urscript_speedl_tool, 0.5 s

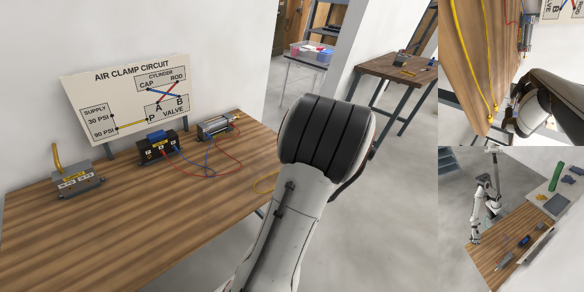R 354 615 712, 60 57 56, -68 0 73, 12, tips 24 43 155, 25 91 157, 9 62 105, -14 57 94, -30 55 84. Base. Camera 1559, 0 63 78, 100 0 0

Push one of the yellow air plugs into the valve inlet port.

speedl(in_tool([0.022, -0.049, 0.047, 0.09, 0.00, 0.07]), a=5)
rq_move(231)
set_thumb([0.000, 0.000, 0.000])
set_index([0.000, 0.000, 0.000])
set_middle([0.000, 0.000, 0.000])
set_ring([0.000, 0.000, 0.000])
set_little([0.000, 0.000, 0.000])
set_base([0.000, 0.000, 0.000])
